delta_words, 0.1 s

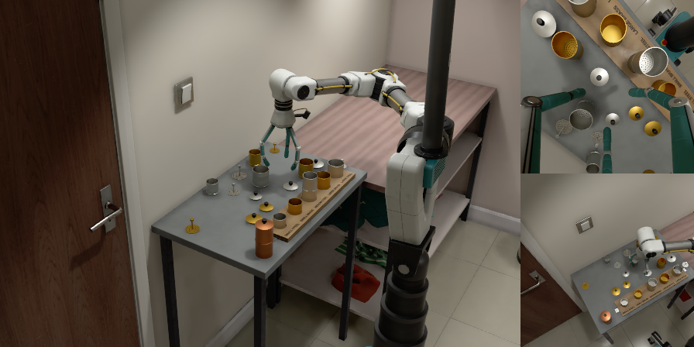R 81 1098 1948, 0 100 -1, -30 -1 -95, 88, tips 0 -50 200, 43 25 200, -44 25 200. Base. Camera 1223, 0 51 86, 100 0 0

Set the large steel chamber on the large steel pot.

R left 50 down 22 away 34 tipaway 1 open 1t500500500i500500500m500500500 B500500500
